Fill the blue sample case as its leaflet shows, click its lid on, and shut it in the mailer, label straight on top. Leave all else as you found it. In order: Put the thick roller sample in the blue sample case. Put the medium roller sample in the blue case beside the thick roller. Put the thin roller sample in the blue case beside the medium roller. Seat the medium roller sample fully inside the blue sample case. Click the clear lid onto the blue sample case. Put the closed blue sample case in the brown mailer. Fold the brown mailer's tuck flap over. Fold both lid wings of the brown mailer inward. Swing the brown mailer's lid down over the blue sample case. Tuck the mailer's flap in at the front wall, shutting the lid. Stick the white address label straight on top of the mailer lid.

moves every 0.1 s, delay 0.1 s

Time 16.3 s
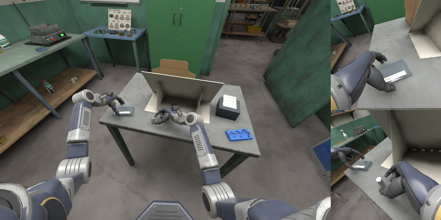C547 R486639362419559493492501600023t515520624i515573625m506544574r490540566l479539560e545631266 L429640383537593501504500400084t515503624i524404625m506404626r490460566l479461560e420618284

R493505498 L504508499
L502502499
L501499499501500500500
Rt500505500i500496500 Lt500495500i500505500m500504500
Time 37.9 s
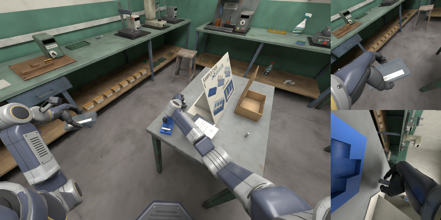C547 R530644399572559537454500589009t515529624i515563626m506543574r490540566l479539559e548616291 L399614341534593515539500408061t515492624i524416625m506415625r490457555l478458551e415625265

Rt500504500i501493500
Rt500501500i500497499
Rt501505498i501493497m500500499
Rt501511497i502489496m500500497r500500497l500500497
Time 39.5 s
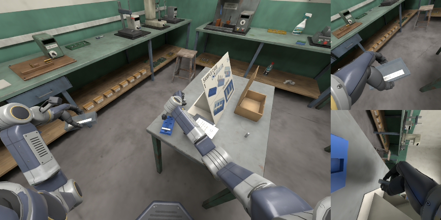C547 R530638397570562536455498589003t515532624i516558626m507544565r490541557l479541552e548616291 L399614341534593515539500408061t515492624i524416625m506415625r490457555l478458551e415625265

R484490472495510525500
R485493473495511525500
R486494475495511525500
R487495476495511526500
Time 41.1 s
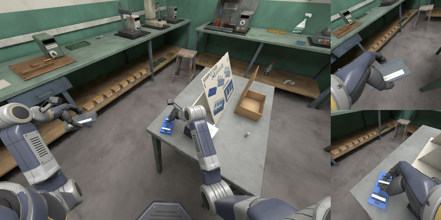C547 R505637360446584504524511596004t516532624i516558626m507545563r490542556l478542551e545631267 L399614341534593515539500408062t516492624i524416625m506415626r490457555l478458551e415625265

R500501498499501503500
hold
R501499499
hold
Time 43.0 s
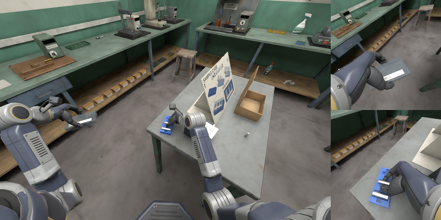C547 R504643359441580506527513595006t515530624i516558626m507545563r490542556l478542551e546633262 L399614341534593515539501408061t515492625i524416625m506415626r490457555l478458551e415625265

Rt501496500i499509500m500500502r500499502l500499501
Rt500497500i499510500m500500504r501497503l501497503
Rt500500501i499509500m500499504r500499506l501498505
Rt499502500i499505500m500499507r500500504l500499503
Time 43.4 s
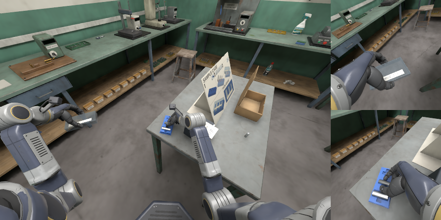C547 R504643359441581506527513595013t515526624i515564625m507545565r490540558l478540552e546633262 L399614341534593515539501408061t515492625i524416625m506415626r490457555l478458551e415625265

Rt500502500i500501500m499500504r500500503l500500502
Ri500500501m499501504r500500502l500500502
Ri500499501m500500502r500500502
Rm500500502r500500502
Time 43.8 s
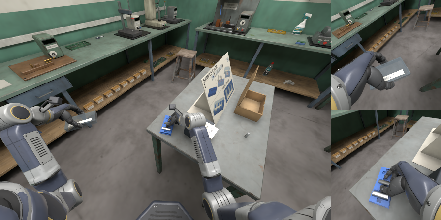C547 R504643359441581506527513595013t515528624i515567625m506544571r490540563l478539556e546633262 L399614341534593515539501408061t515492625i524416625m506415626r490457555l478458551e415625265

R501494499i500499500m500500502r500500502l500500502
R501483499m500500502r500500502
R507472500501499497500t500496500i500503500
R518466499502496491500r500500501l501500501
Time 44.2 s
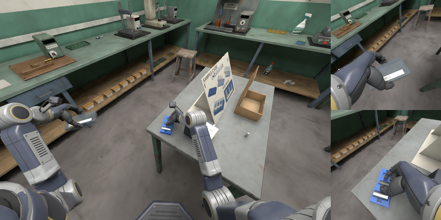C547 R504638359442581506527513595012t515528624i515566626m506544573r490540565l478539559e546632263 L399614341534593515539500408061t515492625i524416625m506415626r490457555l478458551e415625265

R530464497504492485500t500497500
R541465496505490480500
R549470493505489476500
R553476489505489475500
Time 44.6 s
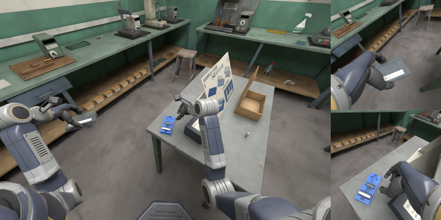C547 R517625358459591506520503598017t515524624i515569626m506544574r490540566l479539559e546629271 L399614341534593515539500408061t515492625i524416625m506415626r490457555l478458551e415625265

R554482486505489474500
R555489483504490473500
R555495481503492473500
R555501481503493474500
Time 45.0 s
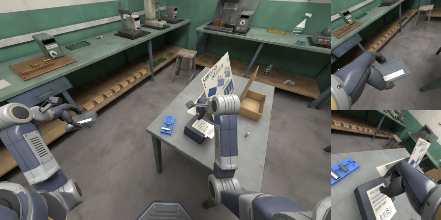C547 R545618352501600510500490600017t515524624i515569626m506544574r490540566l479539559e552628274 L399614341534593515539500408061t515492625i524416625m506415626r490457555l478458551e415625265

R555507481502493473500
R554512481502494472500
R553517481501494472500
R552522482501495472500
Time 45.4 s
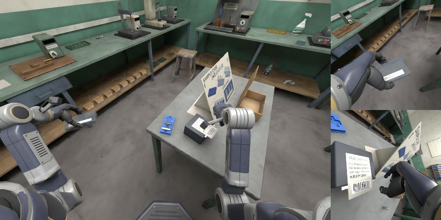C547 R570621344539591515487490599017t515524624i515569626m506544574r490540566l479539559e557633263 L399614341534593515539500408061t515492625i524416625m506415626r490457555l478458551e415625265

R549526484500497473500
R545529486500498474500
R537527489500498478500
R526520491500499483500
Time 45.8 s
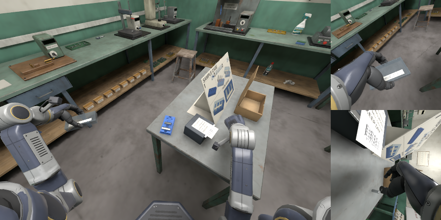C547 R592632338570569517479497598017t515524624i515569626m506544574r490540566l479539559e554636243 L399614341534593515539500408061t515492625i524416625m506415626r490457555l478458551e415625265

R516513494500500489500
R508507497500500495500
R504503499
hold
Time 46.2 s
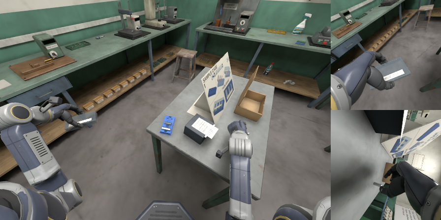C547 R598636337579559517478500598017t515524624i515569626m506544574r490540566l479539559e551636234 L399614341534593515539501408061t515492625i524416625m506415626r490457555l478458551e415625265

hold
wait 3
R508504501
R515509503
R518512503
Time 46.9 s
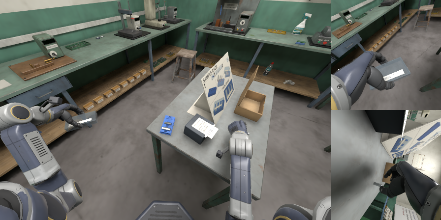C547 R600637337579559518478500598017t515524624i515569626m506544574r490540566l479539559e551636234 L399614341534593515539501408061t515492625i524416625m506415626r490457555l478458551e415625265

R517512503
R515511502
R513509501
R508505500
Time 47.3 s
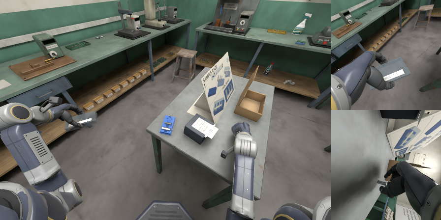C547 R607642339579559517479500598017t515524624i515569626m506544574r490540566l479539559e551636236 L399614341534593515539501408061t515492625i524416625m506415626r490457555l478458551e415625265

hold
hold
Rt500505500i500494500
Rt500506500
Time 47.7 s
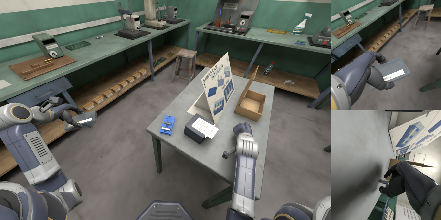C547 R609644339579559517478500598017t515524624i515569626m506544574r490540566l479539559e551636236 L399614341534593515539501408061t515492625i524416625m506415626r490457555l478458551e415625265

Ri500493500
Rt500505500i500493500
Rt500504500i501493500
Rt500504500i501493500
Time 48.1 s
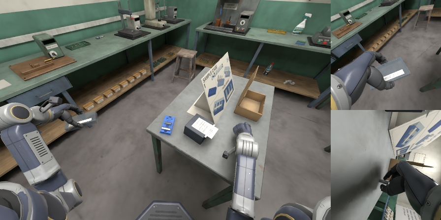C547 R609644339579559517478500598006t515531624i515561626m506544574r490540566l479539559e551636236 L399614341534593515539501408061t515492625i524416625m506415626r490457555l478458551e415625265

Rt500505500i501493500
Rt500501500i500496499
Rt500505498i501493497r500500499
Rt501510496i502489495m500500497r500500497l500500498
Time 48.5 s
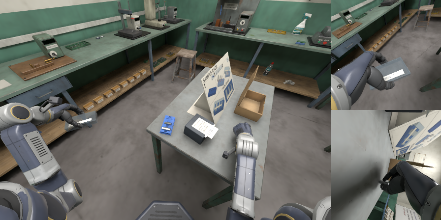C547 R609644339579559518478500598002t515533625i516556627m506544574r490540566l479539559e551636236 L399614341534593515539501408061t515492625i524416625m506415626r490457555l478458551e415625265

Rt501515495i502487495
Rt502514496i502488496m500500497r500500497l501500497
Rt502514496m500500497r500500497
Rt502513496m500500497r500500497l501501498
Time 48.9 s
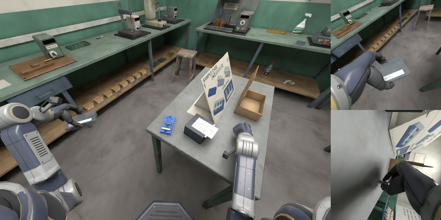C547 R609644339579559517478500598001t515534624i516555626m506544571r490540563l479539557e551636236 L399614341534593515539501408061t515492625i524416625m506415626r490457555l478458551e415625265

Rm500500497r500500497l500500498
R500498500
R500489500m500500497r500501497l500500498
R497478500500500501500
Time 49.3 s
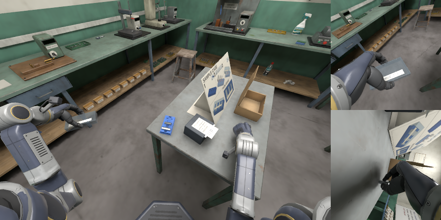C547 R608643339579559517478500598001t515534624i516555626m506544567r490540560l479539554e551636237 L399614341534593515539501408061t515492625i524416625m506415626r490457555l478458551e415625265

R486472503500500506500
R473471506500501512500m500500497r499501498l500501498
R462471509500502518500
R455471511500503521500
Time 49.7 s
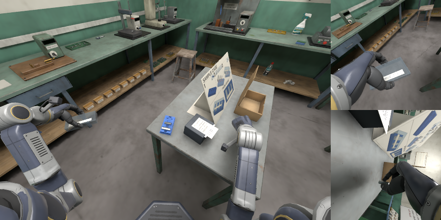C547 R600632341571568517479497598001t515534624i516555626m507544564r490541557l479540552e554636243 L399614341534593515539501408061t515492625i524416625m506415626r490457555l478458551e415625265

R452472512499504522500t503513496m500501499r500502499l500501499
R451474512498506522500
R450478512498508523500
R448482513497508523500
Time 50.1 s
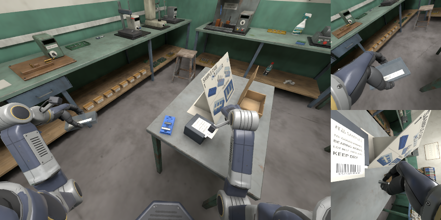C547 R577621346546588512488493599001t515534624i516555626m507545563r490543556l478542551e558633261 L399614341534593515539501408061t515492625i524416625m506415626r490457555l478458551e415625265

R448486513497509523500
R448491513498510524500
R448498514498511524500
R448504514498511524500
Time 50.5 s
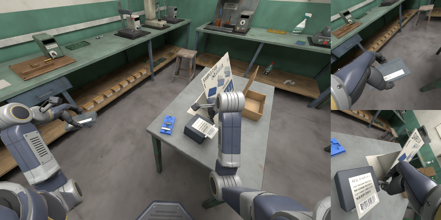C547 R553616352514599504505496600001t515534624i516555626m507545563r490543556l478542551e554627276 L399614341534593515539501408061t515492625i524416625m506415626r490457555l478458551e415625265

R450510515499510525500
R452516516499509525500
R454523516499508525500
R456527516500507525500
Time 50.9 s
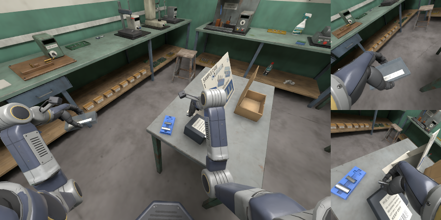C547 R529622359477597501520504598001t515534624i516555626m507545563r490543556l478542551e547626278 L399614341534593515539501408061t515492625i524416625m506415626r490457555l478458551e415625265

R460529515500506523500
R464528514501505521500
R472523511501504517500
R482516508501503512500
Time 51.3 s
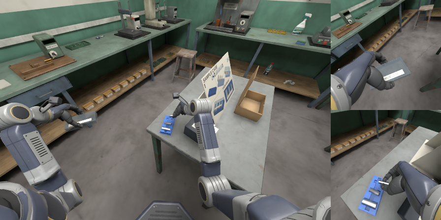C547 R511634366447585503525512596001t515534624i516555626m507545563r490543556l478542551e543628273 L399614341534593515539500408061t515492625i524416625m506415626r490457555l478458551e415625265

R491509504501502506500
R498503501501501503500
hold
Lt499486499i500507500
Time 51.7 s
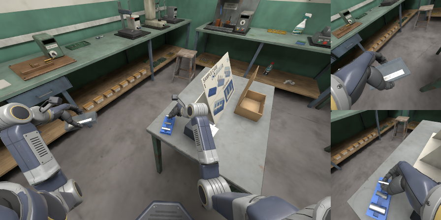C547 R506637368440580505526514596001t515534624i516555626m507545563r490543556l478542551e543629271 L399614341534593515539500408061t515492625i524416625m506415626r490457555l478458551e415625265

R501499499
hold
hold
R502506500499502497500
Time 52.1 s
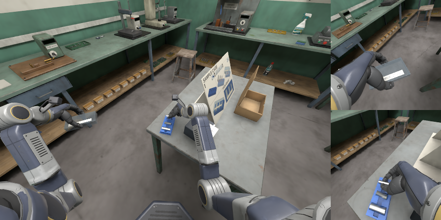C547 R506637368440580505526513596001t515534624i516555626m507545563r490543556l478542551e543629271 L399614341534593515539500408061t514492624i524416625m506415626r490457555l478458551e415625265

R502512500498503494500
R501512500 Lt502486499
R501510500
R502507499500500499500
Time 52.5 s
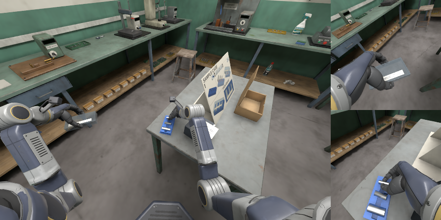C547 R507642368445583505529514595001t515534624i516555626m507545563r490543556l478542551e542629270 L399614341534593515539500408061t514492624i524416625m506415626r490457555l478458551e415625265

hold
hold
hold
Rt501507498i501494498
Rt501500500i500499500
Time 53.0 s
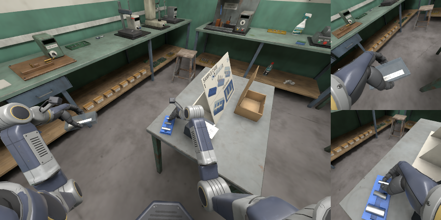C547 R507643368445584505529513595001t516534624i516555626m507545563r490543556l478542551e543629270 L399614341534593515539500408061t515492624i524416625m506415626r490457555l478458551e415625265

Rt500498500i500502500
Rt500497500i500502500
Rt500496500i500504500
Ri499507500m500500502r500499502l500499501
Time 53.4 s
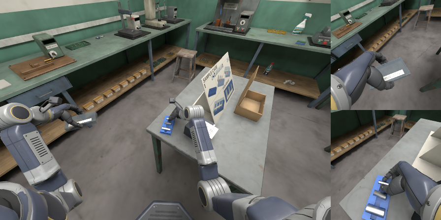C547 R507643368445584505529513595005t516531624i516557626m507545563r490543556l478542551e542629270 L399614341534593515539501408061t515492624i524416625m506415626r490457555l478458551e415625265

R500499499t500499500m500497504r500497503l501497503
Rm500499505r500498506l501498505
Ri499503500m500499508r500499504
Rt499501500l500500502 Lt502486499i499508500
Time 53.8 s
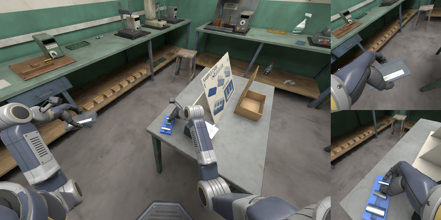C547 R507643368445584505529513595009t516529624i516563626m507543567r490540560l479539555e542629270 L399614341534593515539501408061t515492624i524416625m506415626r490457555l478458551e415625265

Ri499502499m500500505r500500502l500500502
hold
Rm499500502r500500502
Ri500499500r500500502l501500502
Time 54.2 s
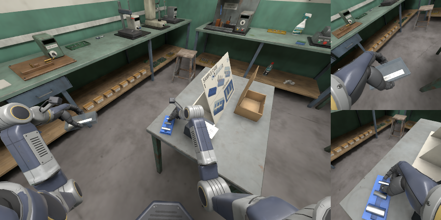C547 R507643368445584505529513595009t515530624i515564625m506543574r490541563l478539557e542629270 L399614341534593515539500408061t516492624i524416625m506415626r490457555l478458551e415625265

Rr500500502
R501495499r500500502l500500502
R501487499l500500501
R500483496500501501500t500498500i500502500
R499486490500502502500
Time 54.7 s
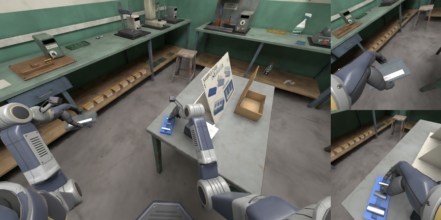C547 R507640368445583505530514595008t515530624i515564625m506543574r490541565l479539559e542629271 L399614341534593515539500408061t516492624i524416625m506415626r490457555l478458551e415625265

R498491484501503503500
R497496480501504503500
R497502481501504503500
R498507485500503503500
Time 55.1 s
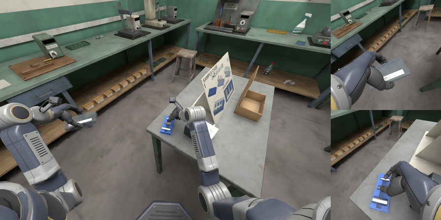C547 R505637362442581509534514593011t515528624i515565625m506543574r490541566l479539559e542631267 L399614341534593515539500408061t516492624i524416625m506415626r490457555l478458551e415625265

R499509490500502502500
R500511495
R500511498
R501509499
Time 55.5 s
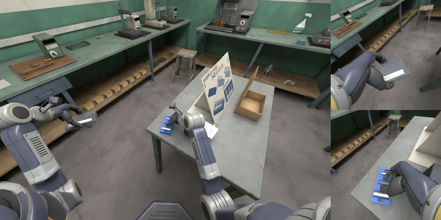C547 R505640358441580511536514592011t515528624i515565625m506543574r490541566l479539559e544633261 L399614341534593515539500408061t516492624i524416625m506415626r490457555l478458551e415625265

R501506499
hold
hold
Rt500505500i499498501
Rt500506500
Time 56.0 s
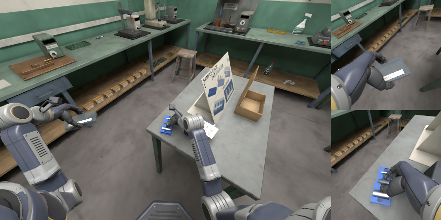C547 R505643358441580511536514592011t515528624i516565625m506543574r490541566l479539559e545633260 L399614341534593515539501408061t516492624i524416625m506415626r490457555l478458551e415625265

Ri500496500
Rt500505500i500494500
Rt500499500i500494500
Rt500502499i500498499
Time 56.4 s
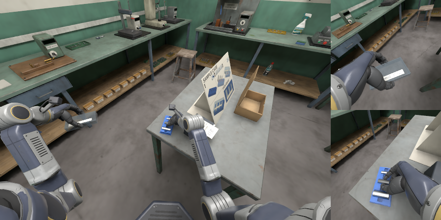C547 R505643358441580511536514592004t515533625i516562626m506543574r490541566l479539559e544633260 L399614341534593515539500408061t516492624i524416625m506415626r490457555l478458551e415625265

R501501499t501508497i501494497m500500499r500500499l500500499
Rt502513496i502490496m501500497r500500497l501500497
Rt501514496i502488496
Rm500500497r500500497l501501497
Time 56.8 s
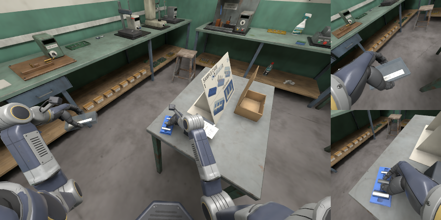C547 R505643358441580511536514592003t515534624i516560625m506544573r490541564l479539558e544633260 L399614341534593515539500408061t516492624i524416625m506415626r490457555l478458551e415625265

Rm500500497r500500497l501500497
Rm500500497l500500498
Rm500500497r500500497l500500498
hold
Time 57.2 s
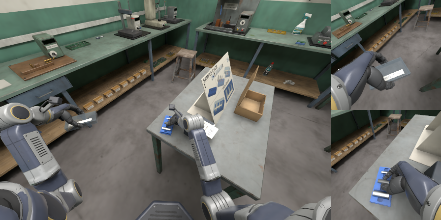C547 R505643358441580510536514592002t515535624i516560625m507544569r490540560l479539554e544633260 L399614341534593515539501408061t516492624i524416625m506415626r490457555l478458551e415625265

R501500500500498500500m500500497r500501497l500501498
R501500500500496500500 Lt500486499
R501500501501496501500t501512496m500500497l500501498
R500500501501495501500m500500497r499501499
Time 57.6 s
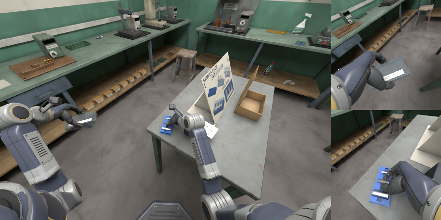C547 R505643359441580508532515593002t515535624i516560625m507544566r490541557l479540552e544633261 L399614341534593515539501408061t516492624i524416625m506415626r490457555l478458551e415625265

R500500501500495500500
R500499501500496500500
R500499500500497500500t500509498i501493498m500501499r500501499l500501499
Rt500505499i500496499m500501500l500501500
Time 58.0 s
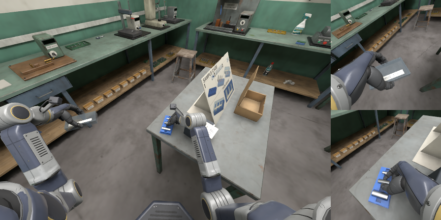C547 R504643359440580504526514595002t515534624i516560625m507544563r490542557l478541551e544633262 L399614341534593515539500408061t515492624i524416625m506415626r490457555l478458551e415625265

Rm500501501r500500501l500500501
Rt501506498m500500502
Rt501505499i501497499
Rt500502500i500499500m500500499r500500499
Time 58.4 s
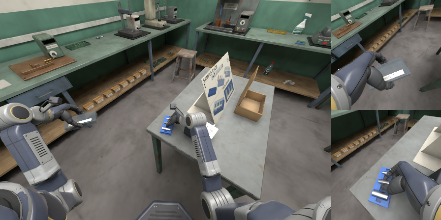C547 R504643359440580504526514596004t515534624i516560625m507545564r490542557l478541552e544633262 L399614341534593515539501408061t515492624i524416625m506415626r490457555l478458551e415625265

Rt500499500i500501500l500501499
Rt500498500i500502500
Rt500496500i499504500
Rt500496500i499504500
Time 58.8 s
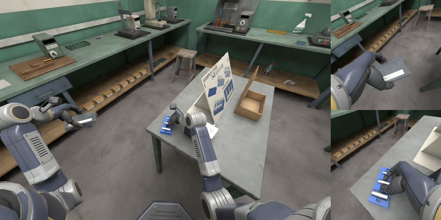C547 R504643359440580504526514596006t514532625i516561625m507545563r490542556l478542551e544633262 L399614341534593515539501408061t515492624i524416625m506415626r490457555l478458551e415625265

Ri499504500
R501500499i500504500
hold
Ri500503501
Ri499503501
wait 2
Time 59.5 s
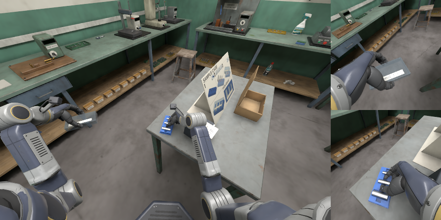C547 R504643359440580504526514596011t514529625i516565625m507545563r490542556l478542551e544633262 L399614341534593515539501408061t515492624i524416625m506415626r490457555l478458551e415625265

R501489499 L495498508500496500500t501479497i499512499m499510498r500500501
R503476499500500501500t500495500i499507500m500500502r500500502l500500501 L488496518500492500500t502471495i499516498m499514497
R510465496499498504500i500504500m500499505l501498505 L482494527500489500500t502470495
R520460492498496508500t501496500i501501500m500500506r500499506l501499503 L478494533500486500500t502469495i499517499m500515498
